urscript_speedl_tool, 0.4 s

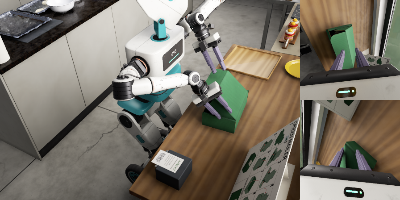R 272 939 1013, 60 80 -3, -80 60 4, 49. L 272 816 1195, 40 83 -39, 73 -55 -41, 44. Base. Camera 1869, -5 63 77, 100 8 0

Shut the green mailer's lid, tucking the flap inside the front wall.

speedl(in_tool([0.000, 0.000, 0.000, 0.00, 0.00, 0.00]), a=5) # right
rq_move(155) # right
speedl(in_tool([0.000, -0.010, 0.015, -0.01, 0.03, -0.04]), a=5) # left
rq_move(167) # left
set_base([0.000, 0.000, 0.000])
